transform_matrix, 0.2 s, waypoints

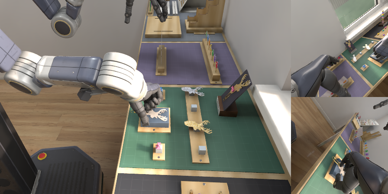R 494 -200 23, 29 -11 -95, 18 98 -6, 12, tips 17 27 106, 18 65 106, 6 43 74, -10 40 66, -21 39 59. L 511 53 208, 7 -17 -98, -92 36 -13, 96, tips 15 12 123, 21 -106 124, 4 -106 125, -13 -107 122, -28 -104 102. Camera 457 -671 475, 5 78 -63, 100 -9 -3
right matrix: -0.940 0.175 0.292 0.494 0.148 0.983 -0.112 -0.200 -0.306 -0.062 -0.950 0.023; gripper: 0.012; thumb: 0.017 0.027 0.106; index: 0.018 0.065 0.106; middle: 0.006 0.043 0.074; ring: -0.010 0.040 0.066; little: -0.021 0.039 0.059
left matrix: -0.378 -0.923 0.068 0.511 -0.916 0.363 -0.169 0.053 0.132 -0.126 -0.983 0.208; gripper: 0.096; thumb: 0.015 0.012 0.123; index: 0.021 -0.106 0.124; middle: 0.004 -0.106 0.125; ring: -0.013 -0.107 0.122; little: -0.028 -0.104 0.102

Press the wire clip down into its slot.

right matrix: -0.942 0.175 0.286 0.493 0.146 0.982 -0.119 -0.201 -0.302 -0.070 -0.951 0.018; gripper: 0.013; index: 0.017 0.067 0.109; ring: -0.010 0.040 0.065
left matrix: -0.378 -0.923 0.069 0.511 -0.916 0.363 -0.169 0.052 0.131 -0.127 -0.983 0.208
